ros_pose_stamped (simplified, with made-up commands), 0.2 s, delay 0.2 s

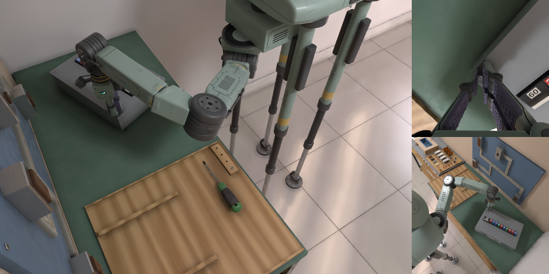R 655 -109 95, 0 0 -100, -50 -87 0, 7. Base. Camera 792 680 923, -32 -51 -80, -84 54 -1
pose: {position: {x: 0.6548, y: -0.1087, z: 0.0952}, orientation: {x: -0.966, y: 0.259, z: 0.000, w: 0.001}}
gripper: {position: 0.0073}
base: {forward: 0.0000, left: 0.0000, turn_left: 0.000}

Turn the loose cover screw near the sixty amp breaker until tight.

pose: {position: {x: 0.6502, y: -0.1114, z: 0.0951}, orientation: {x: -0.746, y: 0.666, z: -0.001, w: 0.001}}
gripper: {position: 0.0000}
